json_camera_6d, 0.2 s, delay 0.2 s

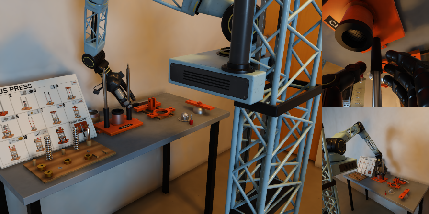R -162 -22 1595, 52 75 41, -19 -37 91, 38, tips 0 -31 176, 30 29 178, 0 30 178, -30 29 178. Base. Camera 629, 1 -94 -34
{"arm": {"position": [-0.162, -0.022, 1.595], "rotation": [-0.830, 0.556, 0.049, -0.192, -0.366, 0.911], "gripper": 0.038, "thumb": [0.000, -0.031, 0.176], "index": [0.030, 0.029, 0.178], "middle": [0.000, 0.030, 0.178], "ring": [-0.030, 0.029, 0.178]}, "base": [0.000, 0.000, 0.000]}

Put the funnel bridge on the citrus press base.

{"arm": {"position": [-0.161, -0.075, 1.576], "rotation": [-0.830, 0.556, 0.049, -0.192, -0.366, 0.911], "gripper": 0.038, "thumb": [0.000, -0.032, 0.176], "index": [0.030, 0.030, 0.178], "middle": [0.000, 0.030, 0.178], "ring": [-0.030, 0.029, 0.178]}, "base": [0.000, 0.000, 0.000]}
